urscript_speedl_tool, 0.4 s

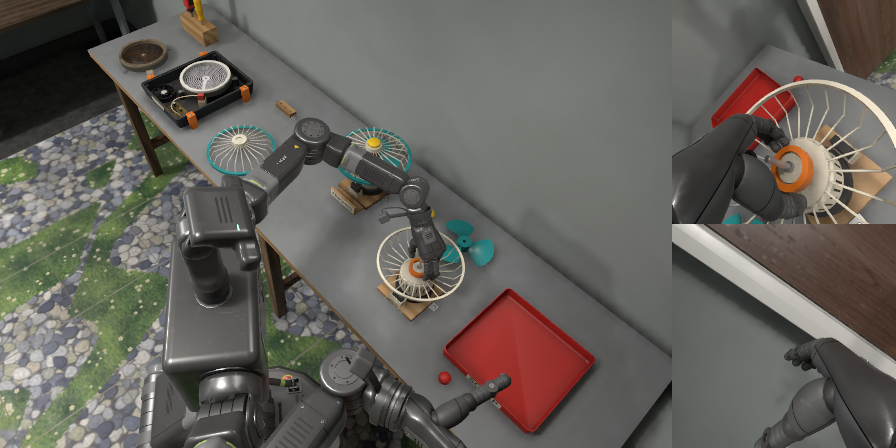R 226 621 161, 98 -12 16, 16 -2 -99, 96, tips 15 -12 123, 21 106 124, 4 106 125, -13 107 122, -28 104 102. L 245 1171 738, -1 100 1, -45 -1 89, 63, tips 15 -8 124, 23 -86 125, 7 -86 126, -10 -39 64, -22 -39 57. Base. Camera 1298, 1 80 60, 100 -1 0

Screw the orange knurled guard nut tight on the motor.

speedl(in_tool([0.001, 0.000, -0.001, 0.00, 0.00, 0.00]), a=5) # right
rq_move(0) # right
set_thumb([0.000, 0.000, 0.000]) # right
set_index([0.000, 0.000, 0.000]) # right
set_middle([0.000, 0.000, 0.000]) # right
set_ring([0.000, 0.000, 0.000]) # right
set_little([0.000, 0.000, 0.000]) # right
speedl(in_tool([0.002, 0.002, 0.000, -0.01, 0.01, -1.29]), a=5) # left
rq_move(86) # left
set_thumb([0.000, 0.000, 0.000]) # left
set_index([0.000, 0.000, 0.000]) # left
set_middle([0.000, 0.000, 0.000]) # left
set_ring([0.000, -0.002, 0.002]) # left
set_little([0.000, 0.000, 0.007]) # left
set_base([0.000, 0.000, 0.000])
